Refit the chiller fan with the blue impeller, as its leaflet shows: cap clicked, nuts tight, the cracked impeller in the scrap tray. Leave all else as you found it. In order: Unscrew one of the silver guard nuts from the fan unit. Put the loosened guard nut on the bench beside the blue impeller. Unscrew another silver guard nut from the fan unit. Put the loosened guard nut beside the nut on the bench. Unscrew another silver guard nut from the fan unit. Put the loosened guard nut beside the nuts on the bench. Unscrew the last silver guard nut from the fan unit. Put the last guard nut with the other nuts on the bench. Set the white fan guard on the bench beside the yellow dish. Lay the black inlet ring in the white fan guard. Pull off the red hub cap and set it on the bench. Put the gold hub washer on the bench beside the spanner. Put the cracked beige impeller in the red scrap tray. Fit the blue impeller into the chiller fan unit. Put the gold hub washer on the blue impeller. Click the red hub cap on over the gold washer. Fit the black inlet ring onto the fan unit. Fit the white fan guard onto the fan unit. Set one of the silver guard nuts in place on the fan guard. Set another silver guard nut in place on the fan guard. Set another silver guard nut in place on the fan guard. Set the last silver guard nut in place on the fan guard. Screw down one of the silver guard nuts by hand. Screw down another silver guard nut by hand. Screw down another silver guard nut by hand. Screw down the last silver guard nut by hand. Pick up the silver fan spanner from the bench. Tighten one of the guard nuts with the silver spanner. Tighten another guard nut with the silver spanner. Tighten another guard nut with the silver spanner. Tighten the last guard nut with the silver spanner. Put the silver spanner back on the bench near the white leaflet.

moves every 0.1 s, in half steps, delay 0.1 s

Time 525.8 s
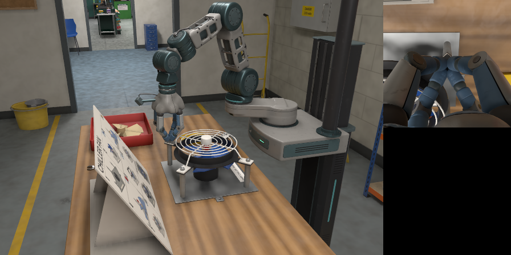C522 R477621522499600500535500594005t500488657i512500657m500512657r488500657e528526564

R500494500500388500500t500501500i499500500m500499500r501500500
R500498500501386499500t500500501i500500501m500499500r500500499
R500500500501386499500t500500501m500499500r500500499
R500500500500388500500t500500499m500499500
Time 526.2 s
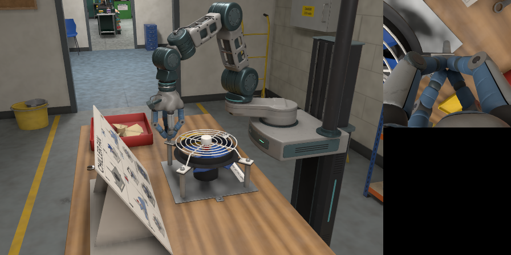C522 R477620522500600500454500589006t500488658i513500658m500512658r488500658e527526565

R500500500500388500500t500500499i499500499m500500499r501500500
R500500500500388500500
R500500500500386500500
R500500500500386500500t500501500m500499500
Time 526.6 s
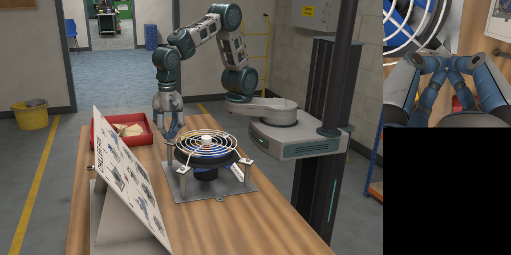C522 R477620522500600500403500526007t500487657i513500658m500513657r487500658e527527566

R500500500500388500500e494508508
R500500500500388500500
R500500500500388500500
R500500500500386500500
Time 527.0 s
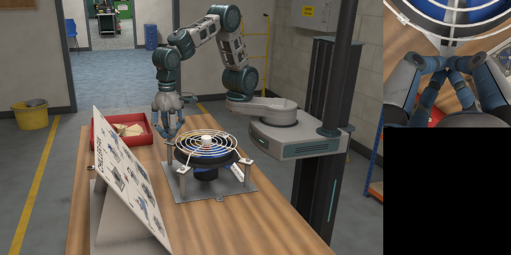C522 R477620522500600500411500455006t500487658i513500658m500513658r487500658e527528567

R500500500500386500500
R499500501500388500500
R500500500500388500500
R501500499501388501500
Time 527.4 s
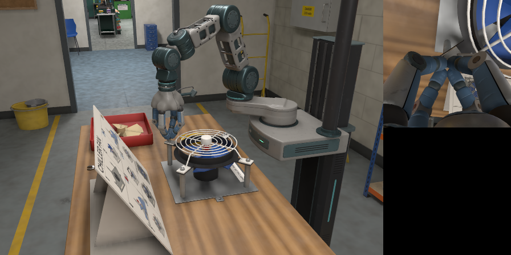C522 R477620522500600499483499401006t500487658i513500658m500513658r487500658e526528568

R500500500501388501500
R500500500500388500500
R500500500500386500500
R500500500501386501500
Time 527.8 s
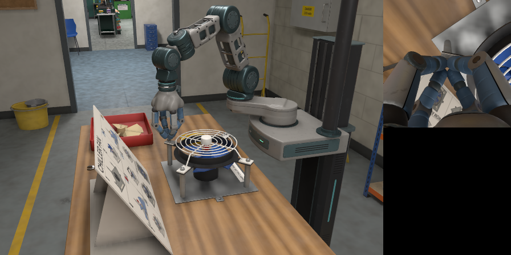C522 R477620522500600500553500415006t500487658i513500658m500513658r487500658e526529568

R500500500501388501500
R500500500500388500500e500506506
R500500500500386500500
R501500501500386500500
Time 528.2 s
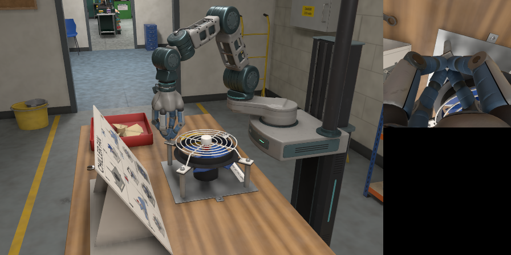C522 R477620522500600500598500483006t500487658i513500658m500513658r487500658e526529569

R500502500500396500500
R500510500500434500500
R500518500500484500500
R500514500500546500500
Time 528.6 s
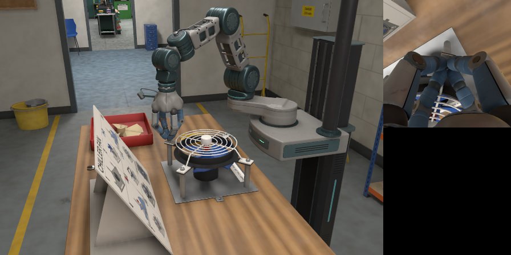C522 R477621522500600500586500550006t500487658i513500658m500513658r487500658e526530569

R500506500500596500500
R500506500500618500500
R500506500500624500500e499502501
R500506500500624500500m500498499
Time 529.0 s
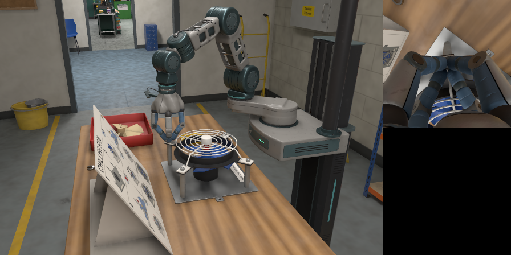C522 R477622522500600500599500487006t500487658i513500658m500513658r487500658e526530568

R500506500500624500500r501500499
R500506500500624500500
R500506500500624500500i498500499
R500506500499624499500m500498499
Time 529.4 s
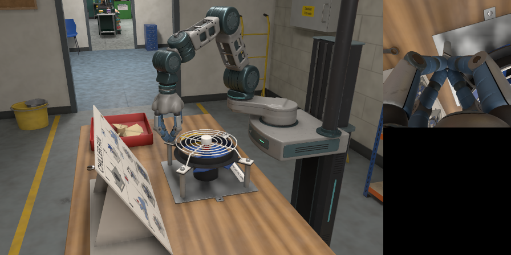C522 R477622522499600500560500420006t500487658i513500658m500513658r487500658e526529568

R499506499499624499500t500502499r502500499
R499506499501624499500
R500506500501624499500
R500506500500624500500i498500499m500497499e497502500
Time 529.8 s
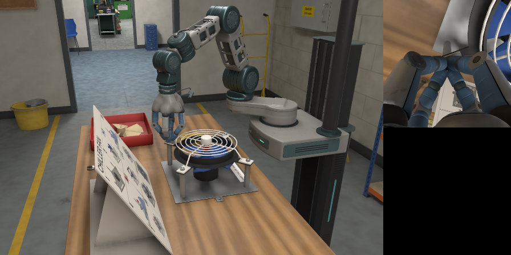C522 R477622522500600500464500407006t500488657i513500658m500513658r487500657e526528567

R499506501500624500500
R499506501499624499500i497500499
R499506499499624499500r502500500
R500504500500624500500r503500500
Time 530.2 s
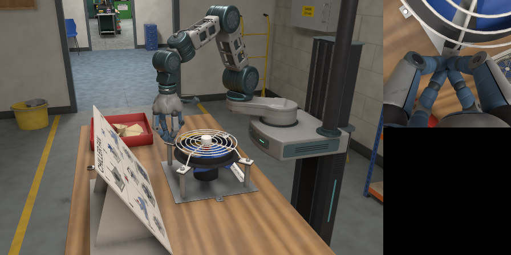C522 R477622522500600500405500470006t500487657i512500657m500512658r487500657e526528566

R500506500500624500500
R500506500500624500500r503500499
R500506500500624500500
R500506500500624500500
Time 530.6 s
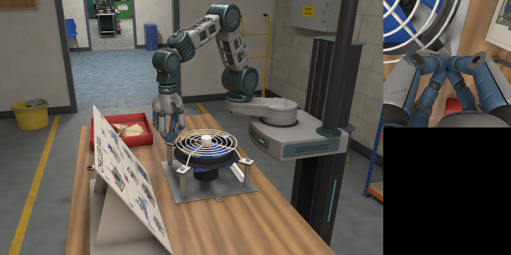C522 R477622522500600500417500556006t500488657i512500658m500513658r488500658e527527565

R500506500500624500500t500503499e499500499
R500506500500624500500
R499506501500624500500i497500499m500496498r503500498
R500506500500624500500
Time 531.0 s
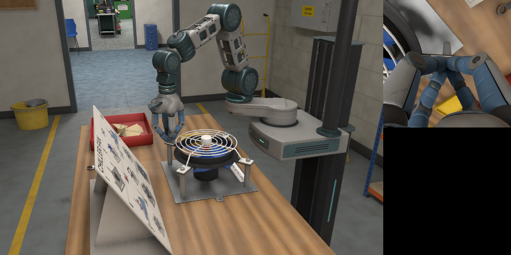C522 R477622522500600500492500600005t500488657i512500658m500512658r488500658e527526564

R500506500500616500500
R500506500500574500500
hold
R500506500500506500500t500502500m500496499
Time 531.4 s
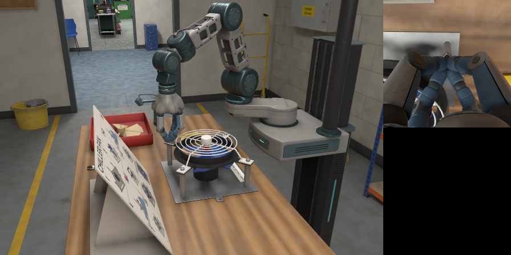C522 R477622522500600500554500584005t500488657i512500658m500512657r488500657e528526563

hold
hold
R500496500501454499500t500502499i496500498
R500488500501408499500m500496498
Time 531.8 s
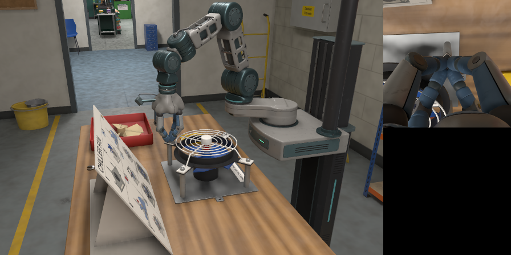C522 R477622522500600500552500586005t500488658i512500658m500512658r488500657e528526563

R500488500500390500500i498500499r502500499
R500494500500388500500t500500499i499500500m500499500r501500500
R499500501500386500500i500500499m500501500r501500500
R499500501500386500500i500500499r501500500e494506511
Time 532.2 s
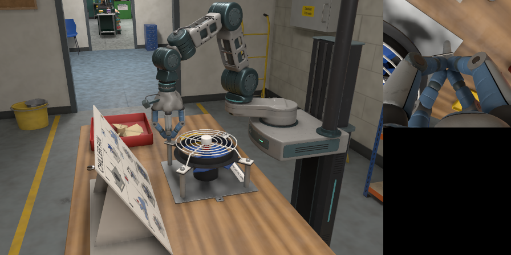C522 R477621522500600500474500597005t500488658i512500658m500512658r488500658e527526565

R500500500500388500500r501500500
R501500501500388500500i499500500
R500500497500388500500
R500500500500388500500
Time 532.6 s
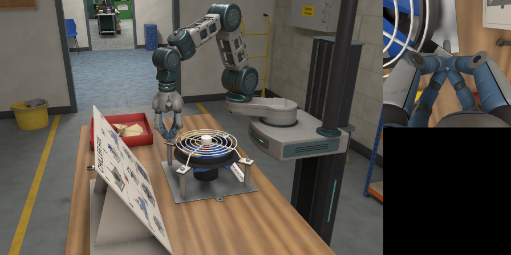C522 R477621522499600500411499545006t500488657i513500657m500513658r488500658e527527566

R501500501500386500500
R500500500500386500500
R499500499501388499500
R500500500501388499500
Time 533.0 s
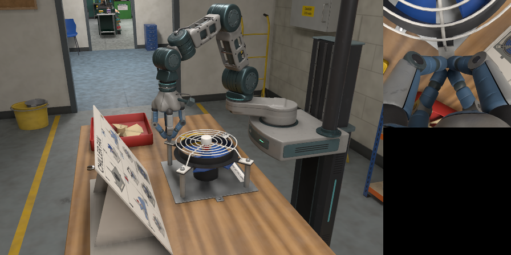C522 R477621522500600500407499464006t500488657i513500658m500513658r488500658e527528567

R500500500500388500500
R500500500500388500500
R500500500500386500500
R500500500500386500500e499508507
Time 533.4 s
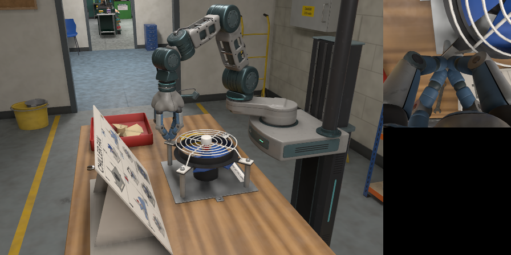C522 R477621522500600500463500407006t500488657i513500658m500513658r488500658e526528567

R499500501500388500500
R500500500500388500500
R501500499500388500500
R500500500500386500500
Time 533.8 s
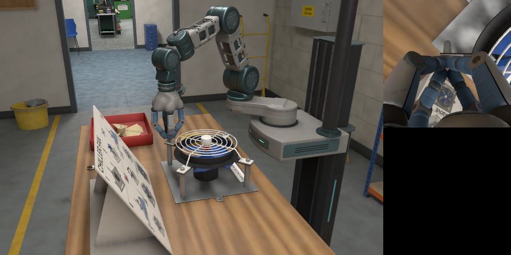C522 R477621522500600500535500406006t500488657i513500658m500513658r488500658e526529568

R499500501500386500500
R500500500499388501500
R501500499499388501500
R501500501501388501500
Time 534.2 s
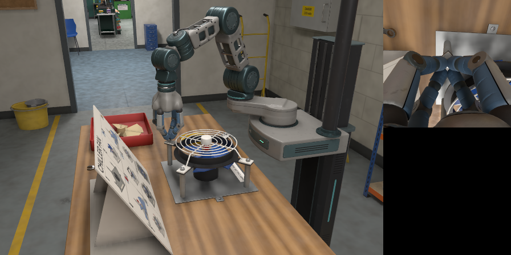C522 R477621522500600500596500473006t500488657i513500658m500513658r488500658e526530569

R500500500501388501500
R500502500500394500500
R500510500500432500500
R500518500500484500500
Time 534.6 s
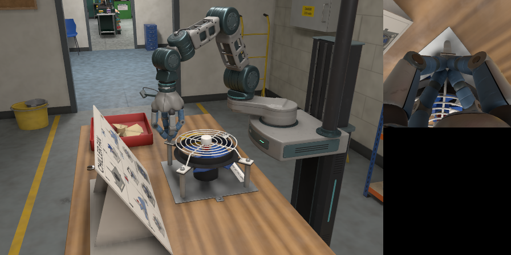C522 R477621522500600500591500542006t500488657i513500658m500513658r488500658e526530569

R500514500500546500500
R500506500500596500500e499504501
R500506500500618500500m500499499
R500506500500624500500m500498499r501500499
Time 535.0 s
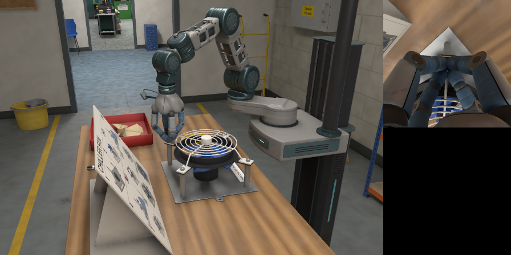C522 R477622522500600500598500520007t500488657i513500658m500513658r487500658e526530568

R500506500500624500500t500501500
R500506500500624500500
R500506500500624500500i498500499
R500506500499624499500
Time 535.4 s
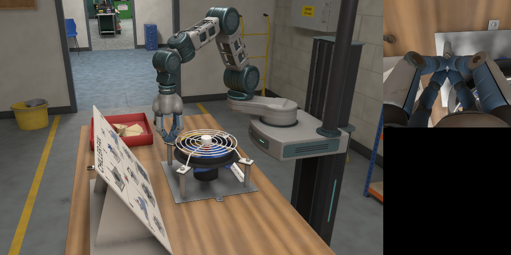C522 R477623522499600500577500436006t500488658i513500658m500513658r487500658e526530568

R500506500499624499500m500497499
R500506500500624500500i497500499r502500499e497502497
R499506499501624499500
R500506500499624499500
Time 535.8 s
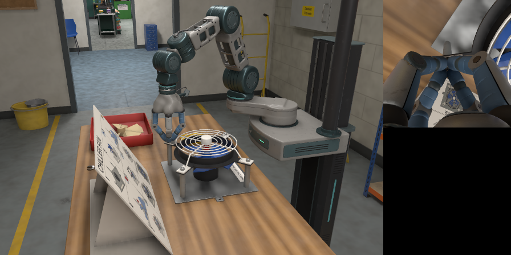C522 R477623522499600500486500401006t500488658i513500658m500512657r487500658e526529567

R500506500499624499500
R500506500500624500500
R499506499501624499500i497500499r503500499
R500506500500624500500
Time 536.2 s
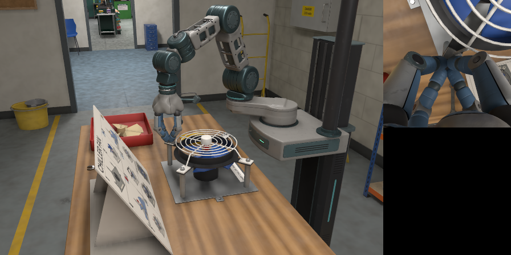C522 R477623522499600500414500449006t500487658i513500658m500512657r487500658e526528566

R500506500500624500500i496500498
R500506500500624500500t500502500e497502500
R499506501499624499500
R499506501500624500500r504500499
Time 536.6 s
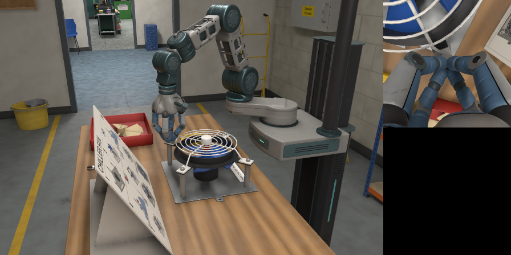C522 R477623522500600500407500536006t500488658i512500658m500512658r487500658e526528566

R499506499500624500500t500502499m500497500
R500506500500624500500
R499506501500624500500r504500498
R500506500500624500500t500502499m500497499
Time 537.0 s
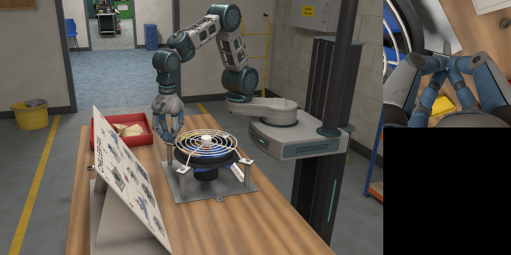C522 R477623522500600500469500595005t500488658i512500657m500512658r487500658e527527565

R500506500500624500500t500502498m500497498r504500498
R500506500500616500500i496500499
R500506500500574500500r504500498
R500506500500530500500
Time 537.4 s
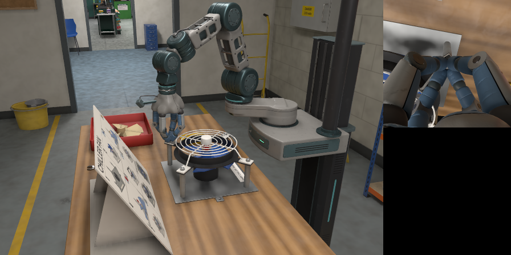C522 R477623522500600500550500587005t500488657i512500658m500512658r488500658e527526563

Rm500496498
Ri496500498
hold
R500500500500476500500t500502500
